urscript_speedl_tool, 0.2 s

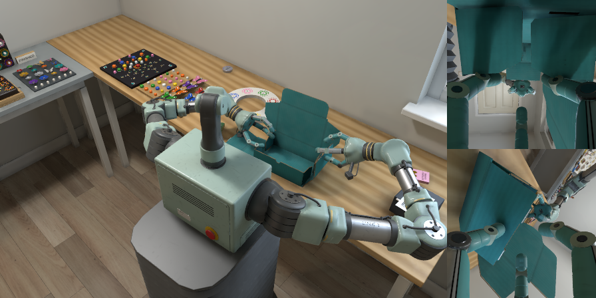R 332 877 979, -70 43 56, -34 -90 27, 53, tips 0 -35 147, 30 18 146, -30 17 147. L 149 934 1124, 74 24 -63, 45 52 73, 63, tips 0 40 146, 34 -20 146, -35 -20 147. Base. Camera 1032, -2 66 75, 100 3 0

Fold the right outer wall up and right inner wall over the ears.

speedl(in_tool([0.000, -0.157, -0.154, 0.30, 0.00, 0.01]), a=5) # right
rq_move(159) # right
set_thumb([0.000, 0.000, 0.000]) # right
set_index([0.000, 0.000, 0.000]) # right
set_middle([0.000, 0.000, 0.000]) # right
speedl(in_tool([0.000, 0.000, 0.000, 0.00, 0.00, 0.00]), a=5) # left
rq_move(130) # left
set_thumb([0.000, 0.000, 0.000]) # left
set_index([0.000, 0.000, 0.000]) # left
set_middle([0.000, 0.000, 0.000]) # left
set_base([0.000, 0.000, 0.00])
